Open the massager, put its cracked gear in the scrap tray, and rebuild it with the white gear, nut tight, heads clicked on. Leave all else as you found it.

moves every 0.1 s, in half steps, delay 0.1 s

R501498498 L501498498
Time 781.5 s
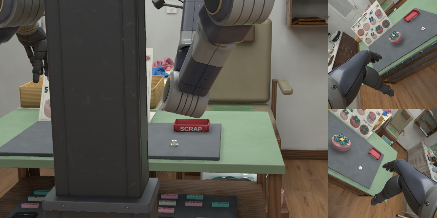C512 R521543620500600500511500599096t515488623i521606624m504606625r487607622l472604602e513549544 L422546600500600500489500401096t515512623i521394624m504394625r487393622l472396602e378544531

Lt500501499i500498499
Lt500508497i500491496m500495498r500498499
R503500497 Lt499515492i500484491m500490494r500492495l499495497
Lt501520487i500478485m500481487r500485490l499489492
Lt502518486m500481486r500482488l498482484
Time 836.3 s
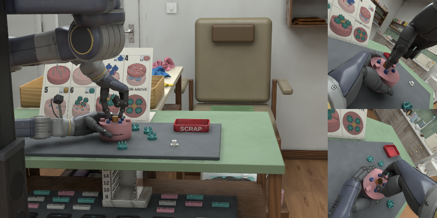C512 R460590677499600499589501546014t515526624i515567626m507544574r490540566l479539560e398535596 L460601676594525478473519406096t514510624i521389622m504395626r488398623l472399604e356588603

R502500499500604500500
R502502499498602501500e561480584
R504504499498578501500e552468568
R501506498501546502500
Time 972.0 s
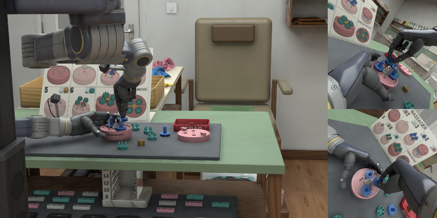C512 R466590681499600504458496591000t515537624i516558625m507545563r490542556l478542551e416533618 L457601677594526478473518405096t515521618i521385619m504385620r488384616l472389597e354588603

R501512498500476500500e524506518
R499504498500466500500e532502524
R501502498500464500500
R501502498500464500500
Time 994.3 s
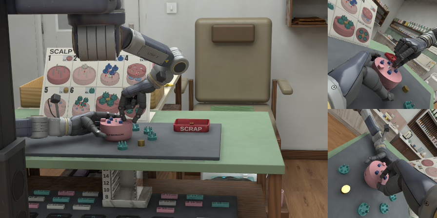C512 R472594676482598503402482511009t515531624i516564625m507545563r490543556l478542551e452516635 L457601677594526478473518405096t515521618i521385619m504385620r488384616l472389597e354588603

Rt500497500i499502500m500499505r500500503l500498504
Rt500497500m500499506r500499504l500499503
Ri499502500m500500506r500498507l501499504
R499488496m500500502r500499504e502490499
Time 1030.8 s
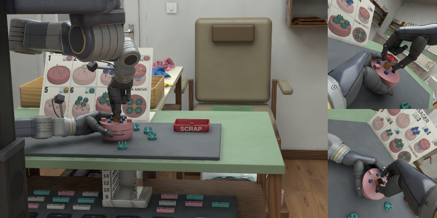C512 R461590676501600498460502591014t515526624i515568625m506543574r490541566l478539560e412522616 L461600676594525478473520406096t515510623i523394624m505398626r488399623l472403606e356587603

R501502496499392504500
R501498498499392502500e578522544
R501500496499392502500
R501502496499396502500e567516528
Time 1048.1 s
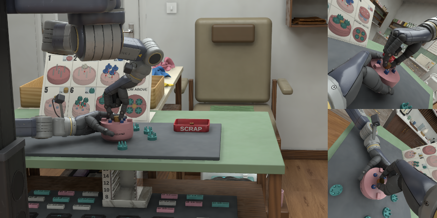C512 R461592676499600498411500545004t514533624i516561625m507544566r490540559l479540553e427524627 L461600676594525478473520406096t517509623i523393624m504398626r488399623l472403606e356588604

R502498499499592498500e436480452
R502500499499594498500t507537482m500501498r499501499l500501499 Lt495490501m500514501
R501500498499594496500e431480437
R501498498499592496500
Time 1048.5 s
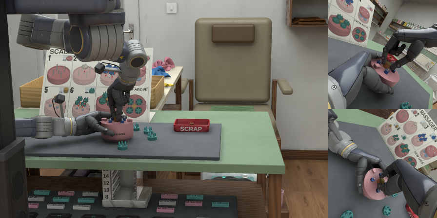C512 R461592676498600498462501592004t514533624i516561625m507544564r490541557l479541552e413519617 L461600676594525478473520406096t517508623i523393624m504397626r488399623l472403606e356588603

R503498497499590498500r500502499e449474440
R503498497499582498500e468456455
R503498497499566496500e486454473
R503498497499556496500
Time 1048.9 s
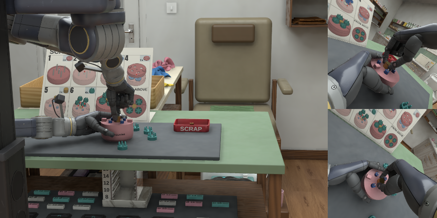C512 R461592676498600498527502596004t514534624i516561625m507545563r490543556l478542551e402512605 L461600675594525478473520406096t516509623i523393624m504397626r488398623l472403606e356588603

R501498498499550498500
R501498498499530498500
hold
hold
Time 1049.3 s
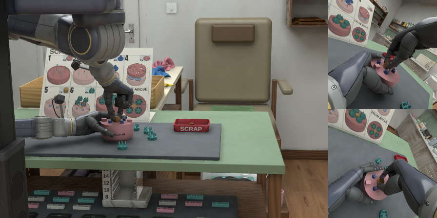C512 R461592676499600499558501581005t515533624i516561625m507545563r490543556l478542551e400510601 L461600675594525478473520406096t516509623i523393624m504397626r488399623l472403606e356588603

hold
R501498498498522501500
R501498498498544501500e482568480
R501498496498556499500
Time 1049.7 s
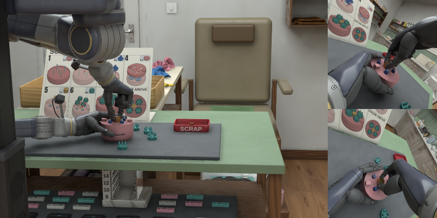C512 R461592676499600499564502577005t515533624i516561625m507545563r490543556l478542551e399513600 L461600675594525478473520406096t516509623i523393624m504397626r488399623l472403606e356588603

R501498496498566499500
R501498496498572499500
R503498495498574499500e520536525
R503498495498562499500
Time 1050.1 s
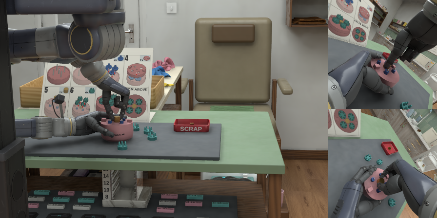C512 R461592676499600500592501539004t515534624i516561625m507545563r490543556l478542551e398528598 L461600675594525478473520406096t515509623i523393624m504397626r488399623l472403606e356588603

R502498493498534499500
hold
hold
R501498496496526501500
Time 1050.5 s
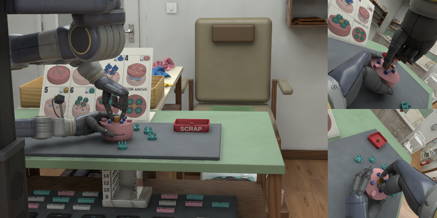C512 R461592676500600500599500511005t514533624i516561625m507545563r490543556l478542551e401531602 L461600675594525478473520406096t515509623i523393624m505397626r488399623l472403606e356588603

R501498496496548501500
R500498494496536499500e522496531
Rt509536482
R500496492498504501500
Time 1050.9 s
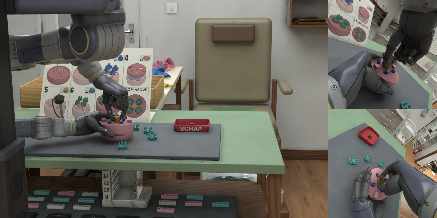C512 R461592677500600499599500489004t513534624i516561625m507545563r490543556l478542551e404532606 L461600675594525478473520406096t515509623i523393624m505397626r488399623l472403606e356588603

hold
hold
R500498494496524501500
R500498494496542501500t510536482
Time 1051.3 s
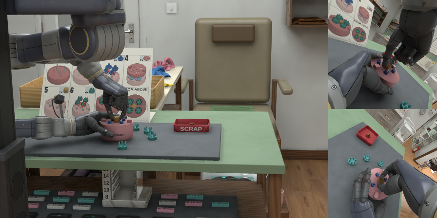C512 R461592676500600500599500487005t513533624i517561626m507545563r490543556l478542551e404531607 L461600675594525478473520406096t515509623i523393624m505397626r488398623l472403606e356588603

R500496494498532501500
R500496494
hold
Lt499490501
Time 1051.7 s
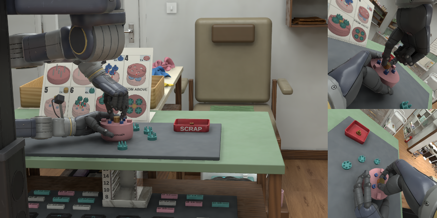C512 R461592676500600500595500467005t513533624i517561625m507545563r490543556l478542551e408532611 L461600675594525478472520406096t515509623i523393624m505397626r488398623l472403606e356588603

R500498494496504501500t512537481
R500498494496520501500
R500498494498532501500e528490531
R500498494498524501500
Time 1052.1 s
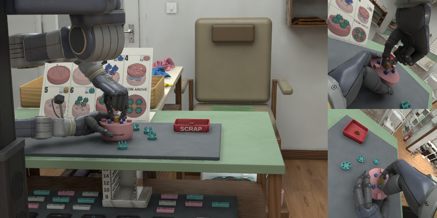C512 R461592676500600499592500462005t513533624i517561625m507545563r490543556l478542551e410532613 L461600675594525478472520406096t515509623i523393624m505397626r488398623l472403606e356588603

hold
R498498492496504501500
hold
hold
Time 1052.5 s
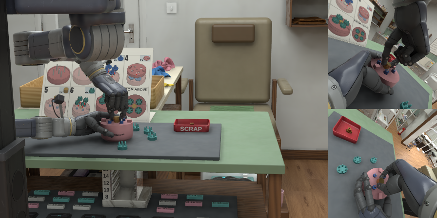C512 R461592676500600499588500452005t515533624i517561626m507545563r490543556l478542551e412530615 L461600675594525478472520406096t515509623i523393624m505397626r488398623l472403606e356588603

Rt508529488i504472487
Rt503510497i501490497
R501498496t500499500i500501500
Rt500498500i499502500
Rt500497500i499503500
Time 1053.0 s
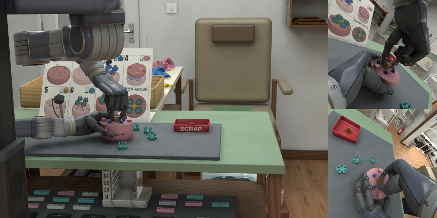C512 R461592676500600499588499452007t515532624i517562626m507545563r490543556l478542551e412530615 L461600675594525478473520406096t516509623i523393624m505397626r488398623l472403606e356588603

Rt500497500i500502500
hold
Rm500500501
R502498499i499499500m500499504r500498504l500499502
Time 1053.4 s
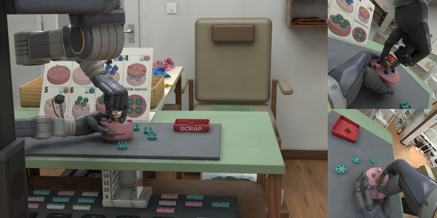C512 R461592676500600498588499452012t514528624i516565626m507545563r490543556l478542551e412530615 L461600675594525478473520406096t516508623i523393624m504397626r488399623l472403606e356588603

R502492499m500498507r500499503l501497503
R499486498t501501500m500498507r500498507l501498505
R499486498m500498504r500500504l500499503
R502488499m499500502r500500504l500500502 Lt496490501i495508502m501514500
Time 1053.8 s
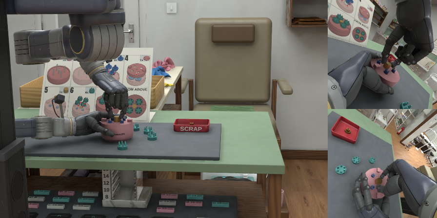C512 R461590676500600498588499452010t515528624i515565626m507543570r490541561l479539555e412530615 L461600675594525478473520406096t517508623i523393624m504397626r488399623l472403606e356588603

R502486499m499501503r500500502l500500502
R504482499500498500500t500497500i500503499r500500502
R509482502500484500500t500495500i500505499
R515484508500472500500m500501502r500500502l500500502
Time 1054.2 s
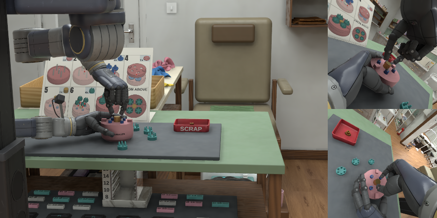C512 R462587676500600498589500454012t515528624i516566625m506543573r490541564l478539558e412528615 L461600675594525478473520406096t517509623i523393624m505397626r488398623l472403606e356588603

R524488516502466499500r500499501e492494494
R531496520502464499500m500500501r500499501 Lt495490501i496508503
R536502523500464500500r500499501l501500501
R538504522500466500500
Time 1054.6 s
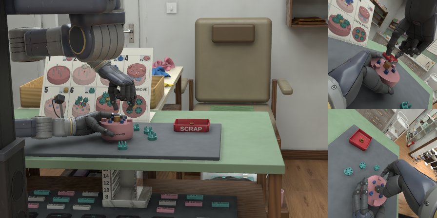C512 R467585680500600498598500478017t515524624i516570625m506544574r490541565l478539559e410528614 L461600675594525478473520406096t516509623i523393624m505397626r488398623l472403606e356588603

R538506522502466499500
R536510523502464499500e506500507
R536514523502466499500
R536514523502466499500
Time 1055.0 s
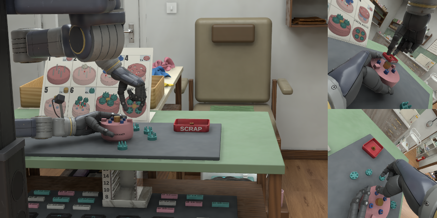C512 R475587685500600499600500505018t515524624i516570625m506544574r490540566l479539560e411528615 L461600675594525478473520406096t516509623i523393624m505397626r488398623l472403606e356588603

R533518519500464500500
R532522517500466500500
R528526517502466501500e512494511
R523526514502464501500e512488513
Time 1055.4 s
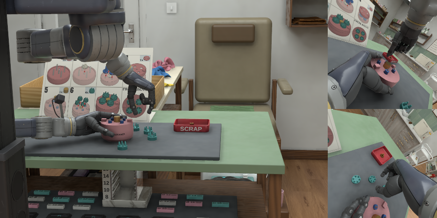C512 R482591690500600498595500531018t515524624i516570625m506544574r490540566l479539560e413529617 L461600675594525478473520406096t516509623i523393624m505397626r488398623l472403606e356588603

R515524510502464499500e509488510
R510522505502466499500
R507520502500466500500
R504516501500468500500
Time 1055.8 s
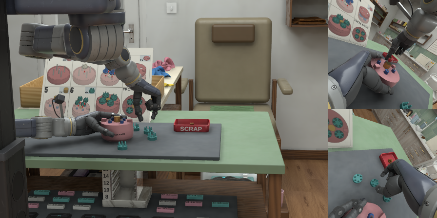C512 R485597692500600499584500555018t515524624i516570625m506544574r490540566l479539560e415526619 L461600675594525478473520406096t516509623i523393624m505397626r488398623l472403606e356588603

R502508499502480499500
hold
hold
hold
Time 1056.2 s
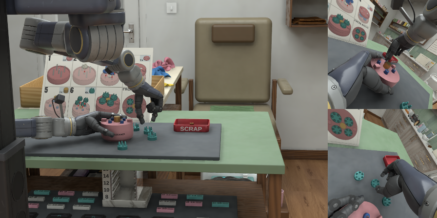C512 R486598692500600500576500565018t515524624i516570625m506544574r490540566l479539560e416523620 L461600675594525478473520406096t516509623i523393624m505397626r488398623l472403606e356588603

R501516498500508500500
R501530496500514500500
R501532496500510500500
R499524498e507516504
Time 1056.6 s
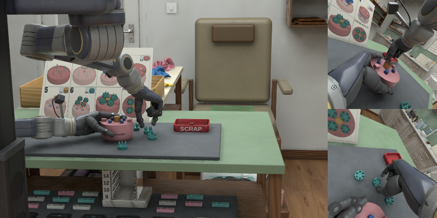C512 R486603692500600500580500560018t515524624i516570625m506544574r490540566l479539560e416527620 L461600675594525478473520406096t516509623i523393624m505397626r488398623l472403606e356588603

R502512499
hold
R501500498
Rt500504500i500498500
Rt500505500i500497500
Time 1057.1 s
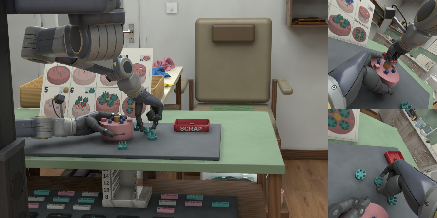C512 R486605692500600500580500559018t515524624i516570625m506544574r490540566l479539560e417529620 L461600675594525478473520406096t516509623i523393624m505397626r488398623l472403606e356588603

Rt500505500
Rt500504500i500497500
Rt500504500i500497500
Rt500504500i500497500
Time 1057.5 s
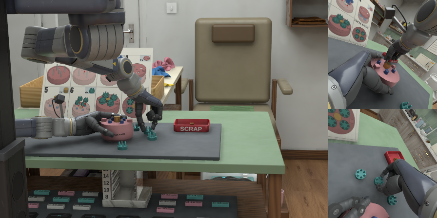C512 R486605692500600500580500559010t515530624i516566625m506543574r490540566l479539560e417529620 L461600675594525478473520406096t516509623i523393624m505397626r488398623l472403606e356588603

Rt500504500i500497500
Rt500505500i500496500 Li497509503m499514501r501505501
Rt500503499i500497499
Rt501511496i501490497m500500498r500500498l500500498
Rt501519493i502482494m500500497r500500497l500500497
Rt502521492i503480493l501500497
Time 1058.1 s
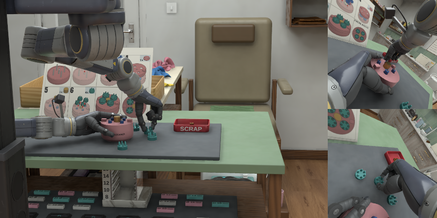C512 R486605692500600500580500559006t515533624i516564625m506543574r490540566l479539560e417529620 L461600675594525478473520406096t516509623i523393624m504397626r488398623l472403606e356588603

Rt502521492i503480492m500500497r500500497l501501497
Rt502517494i503483494m500500497r500500497
Rt501510497i501490497m500500497l500500498
Rt501509497m500500497r500500497l500500498
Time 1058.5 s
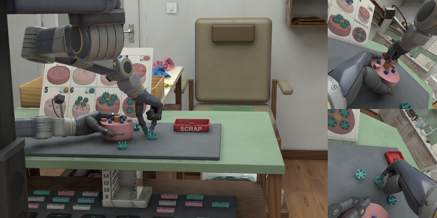C512 R486605692500600500580500559004t515534624i515563625m506544570r490540562l479540556e417529620 L461600675594525478473520406096t516509623i523393624m504397626r488399623l472403606e356588603

Rm500500497l500500498
R500498500m500500497r500501497l500501498
R500492500
R499480498i502491497m500500497r500501498l500501498
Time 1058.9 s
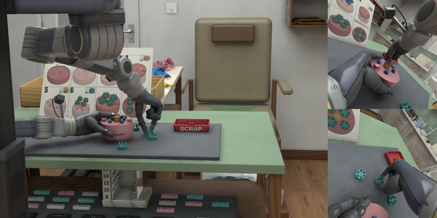C512 R486605692500600500580500559005t515533624i515563625m506544566r490541559l479540553e417529620 L461600675594525478473520406096t516509623i523393624m504397626r488399623l472403606e356588603

R496456495
R492434488500498500500e486452494
R481426477498496501500m500501498r499501499l500501499
R468428464498496501500
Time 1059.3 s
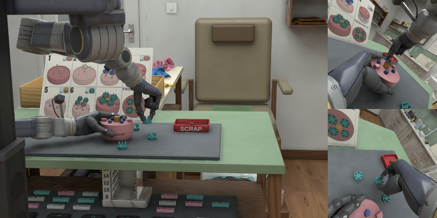C512 R484594690500600500580500560005t515534624i516564625m506544564r491541557l478541552e414522618 L461600675594525478473520406096t516509623i524393624m504397626r488399623l472403606e356588603

R457440452500496500500t501512497i501488497m500501499
R447458443498496501500t502515496i502486496r500501499
R444478437t502517495i502483495e452472437
R446496439498496501500t502519493i503481493
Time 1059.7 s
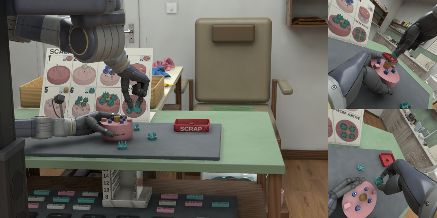C512 R474582679500600499578500563005t515534624i516564625m506545562r490542556l478542551e405513608 L461600675594525478473520406096t515509623i524393624m504397626r488399623l472403606e356588603

R459514454t501516494i502483494
R475524472498496501500t501514495i502485495r500501500
R490520486t501511496i502487496
Rt501509497i502490497
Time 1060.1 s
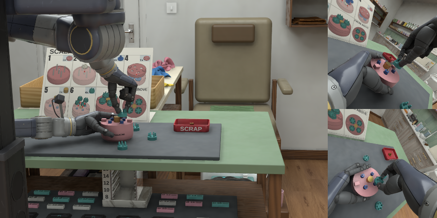C512 R466586671500600498576501565005t515534624i515564625m506545562r490543556l478542551e398512598 L461600675594525478473520406096t515509623i524393624m504397626r488398623l472403606e356588603

hold
hold
R501500498502500499500
R501504496506500498500
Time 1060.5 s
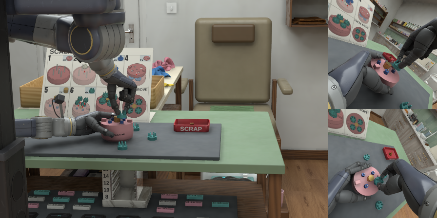C512 R466586671500600498576501565006t515534624i516563625m506545562r490543556l478542551e397512597 L461600675594525478473520406096t515509623i524393624m504397626r488398623l472403606e356588603

R499508496
R499508498
R499512498
R500518500t501511497i501489497 Lt498490501i496508502m500514500
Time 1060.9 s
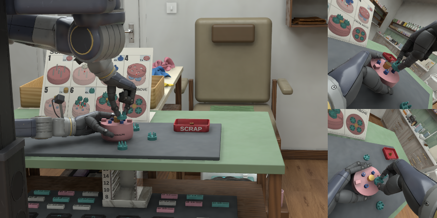C512 R466587670501600501576499565006t515534624i516563625m506545562r490543556l478542551e397513596 L461600675594525478473520406096t514509623i524393624m504397626r488398623l472403606e356588603

R500520500t502514496i502487496
R500522500t503517495i502486496 Lt500490502m500515501
R499520498t503519493i503484494
Rt503521492i503481493
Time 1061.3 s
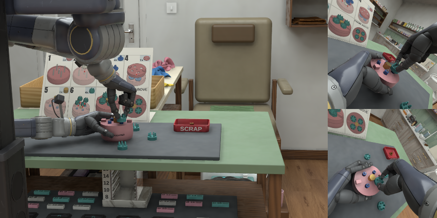C512 R465589670501600501576499565005t514533624i516562625m506545562r490543556l478542551e397515597 L461600675594525478473520406096t513509623i524394624m504397626r488398623l472403606e356588603

R502508499t503523491i503479492 Lt502489502m500513501
R502502499
R502498499
R503494497
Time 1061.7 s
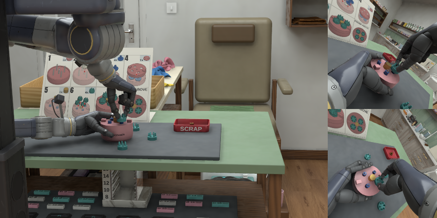C512 R465589671500600501576499565005t514534624i515563625m506545562r490543556l478542551e397515597 L461600676594525479473520406096t515510623i524395624m505398626r488399624l472403606e356588603

Re500492500
Rt503519493i504480492 Lt500488502i495506502r500503500
Rt503521492i504478491
Ri504477491
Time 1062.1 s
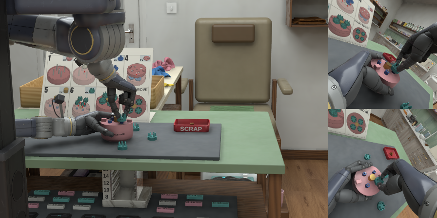C512 R465589670500600501576499565005t515535624i516563625m506545562r490543556l478542551e397513596 L461600676594525478473520406096t516510623i524395625m505398626r488400623l472403606e356588603

Rt502516495i502483494
Rt501505498i501494498
Rt500499500i500501500
Rt500498500i500502500
Rt500497500i500503500 Lt498489502r501504501
Rt500496500i500504500
Rt500492500i500506500m500499505r500498503l500498504
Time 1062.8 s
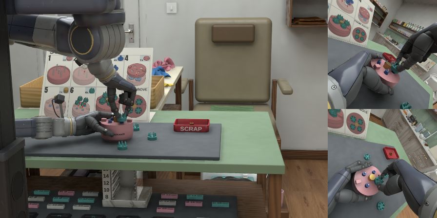C512 R466588670501600501576499565008t515532624i516566625m506545562r490543556l478542551e397513596 L461600676594525478473520406096t516510623i523394624m504398626r488399623l472403606e356588603

Rm500499506r500499503l500499503
R500500500t501494500i500501500m500501507r500498506l501498506
Rm500500506r500499504
R501496498m500500505l500500503
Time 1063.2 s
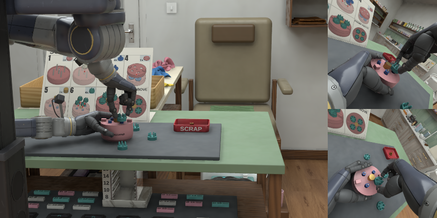C512 R466588670500600501576499565018t515525624i516572625m506544568r490542559l478540554e397513596 L461600676594525478473520406096t515510623i523394624m504398626r488399623l472403606e356588603

R501480498m500500502r500500502l500500502
R501462502i500501500m500499503r500499504l500500503
R505444511500502500500t500505499i500495499m500499501r500499503l501499502e500496500
R509438529t500501501i500499500m500499502r500500502e509502516
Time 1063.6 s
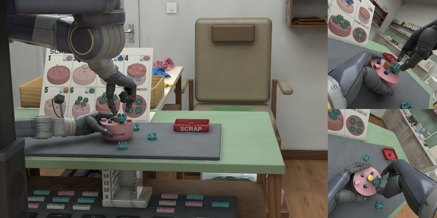C512 R466584671501600501576499565019t515523624i516571625m506544572r490541564l478540558e397512596 L461600676594525478473520406096t515510623i523394624m504398626r488399623l472403606e356588603

R515468558500502500500t500507499i500493499m500500499l500500499e526512546
R523506583500504500500t499498501i499501501m500500501l501500500e541528569
R526538588l500500501e549542573
R523558583501502502500l500500501e553550568
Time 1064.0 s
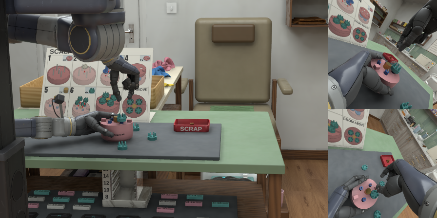C512 R468577683501600500578499563012t515528624i516566625m506543573r490540566l479539559e401515604 L461600676594525478473520406096t515510623i523394624m504398626r488399623l472403606e356588603

R520570573501502502500t500499500i500501500e552556555
R517572564501502502500e554556549
R512564547e543546533
R509552529502502499500e531538520
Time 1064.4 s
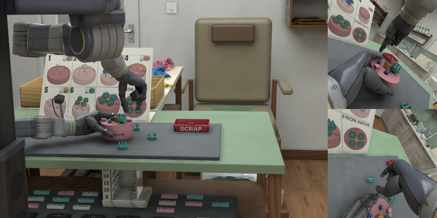C512 R473591700500600499579501562017t515525624i515569626m506543575r490541566l479539560e413526617 L461600676594525479473520406096t515510623i523395624m504398626r488400623l472403606e356588603

R503528512502502499500
R501508502
hold
hold
